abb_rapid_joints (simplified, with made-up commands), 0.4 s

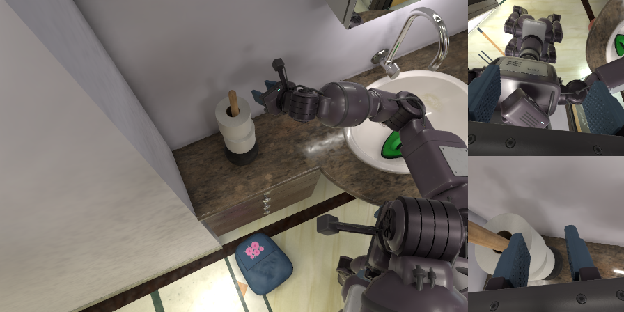R joints 59 68 -21 99 36 -82 -122, 737 -438 374, 77 -34 -54, -45 -89 -9, 42. L joints 160 42 -88 78 -30 106 -104, 385 -54 676, 0 0 -100, 0 -100 0, 94. Torso joints 218. Camera 530 89 1296, 21 -31 -93, -92 -38 -8
T_ROB_R: MoveAbsJ [59.3,68.4,-21.2,99.4,35.5,-82.4,-121.8], v10, fine, tool0;
T_ROB_R: g_MoveTo 41.8;
T_ROB_L: MoveAbsJ [160.4,42.3,-88.4,78.4,-30.3,105.8,-103.7], v10, fine, tool0;
T_ROB_L: g_MoveTo 94.0;
Set_torso [218.1];

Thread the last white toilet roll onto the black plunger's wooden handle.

T_ROB_R: MoveAbsJ [55.4,77.1,-14.2,110.1,43.5,-88.0,-119.4], v300, fine, tool0;
T_ROB_R: g_MoveTo 93.7;
